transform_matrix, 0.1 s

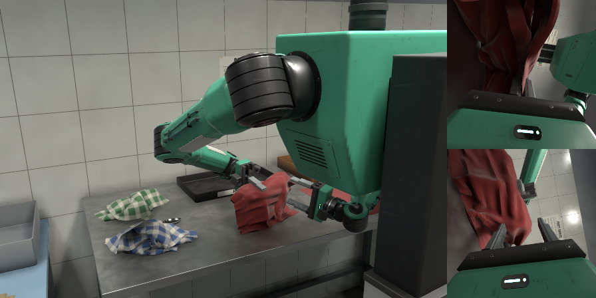R 383 -95 103, 91 37 16, -16 -2 99, 70. L 421 0 113, -98 -7 -17, -17 5 98, 5. Base. Camera -508 642 567, 85 -46 -27, -48 -87 -3
right matrix: -0.372 -0.164 0.913 0.383 0.927 -0.020 0.374 -0.095 -0.043 0.986 0.160 0.103; gripper: 0.070
left matrix: 0.061 -0.171 -0.983 0.421 -0.996 0.047 -0.070 0.000 0.059 0.984 -0.168 0.113; gripper: 0.005
base: 0.000 0.000 0.000

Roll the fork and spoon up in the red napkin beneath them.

right matrix: -0.372 -0.165 0.913 0.395 0.927 -0.020 0.374 -0.095 -0.044 0.986 0.160 0.100
left matrix: 0.061 -0.172 -0.983 0.421 -0.996 0.049 -0.070 0.000 0.061 0.984 -0.168 0.114; gripper: 0.004
